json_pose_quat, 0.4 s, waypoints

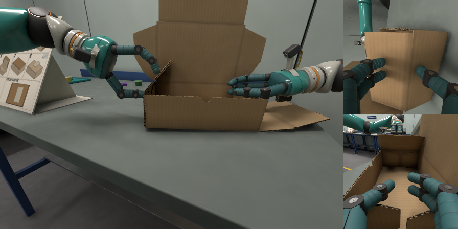R 553 -133 78, -3 99 -15, 100 4 9, 20, tips 0 -18 145, 12 19 146, -12 19 146. L 529 82 99, 5 -89 -46, -3 46 -89, 48, tips 0 33 145, 12 -32 146, -12 -32 145. Base. Head 4 22. Camera 194 7 152, 93 6 -38, 6 -100 0
{"right": {"position": [0.553, -0.133, 0.078], "rotation": [0.447, -0.504, -0.565, -0.476], "gripper": 0.020, "thumb": [0.000, -0.018, 0.145], "index": [0.012, 0.019, 0.146], "middle": [-0.012, 0.019, 0.146]}, "left": {"position": [0.529, 0.082, 0.099], "rotation": [0.013, -0.024, 0.853, -0.521], "gripper": 0.048, "thumb": [0.000, 0.033, 0.145], "index": [0.012, -0.032, 0.146], "middle": [-0.012, -0.032, 0.145]}, "base": [0.000, 0.000, 0.000], "head": [0.062, 0.387]}

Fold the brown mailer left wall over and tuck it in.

{"right": {"position": [0.552, -0.134, 0.061], "rotation": [0.458, -0.508, -0.556, -0.473], "gripper": 0.023, "thumb": [0.000, -0.020, 0.145], "middle": [-0.012, 0.020, 0.147]}, "left": {"position": [0.530, 0.070, 0.093], "rotation": [0.004, -0.023, 0.921, -0.389], "gripper": 0.066, "thumb": [0.000, 0.042, 0.146], "index": [0.012, -0.041, 0.147], "middle": [-0.012, -0.041, 0.147]}, "head": [0.060, 0.384]}
